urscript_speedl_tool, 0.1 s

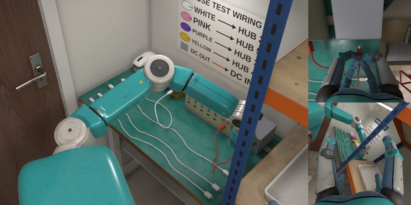R 207 632 315, -17 15 97, 98 9 16, 126, tips 0 -73 123, 72 0 123, 0 72 123, -72 0 123. L 311 958 791, 20 96 18, 98 -19 -7, 5, tips 0 10 121, 14 0 123, 0 -8 121, -7 0 121. Base. Camera 1011, 0 68 73, 100 0 0

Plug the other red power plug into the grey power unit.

speedl(in_tool([0.000, 0.000, 0.000, 0.00, 0.00, 0.00]), a=5) # right
rq_move(0) # right
set_thumb([0.000, 0.000, 0.000]) # right
set_index([0.000, 0.000, 0.000]) # right
set_middle([0.000, 0.000, 0.000]) # right
set_ring([0.000, 0.000, 0.000]) # right
speedl(in_tool([0.020, 0.019, 0.006, 0.00, 0.00, 0.00]), a=5) # left
rq_move(255) # left
set_thumb([0.000, 0.000, 0.000]) # left
set_index([0.000, 0.000, 0.000]) # left
set_middle([0.000, 0.000, 0.000]) # left
set_ring([0.000, 0.000, 0.000]) # left
set_base([0.000, 0.000, 0.00])
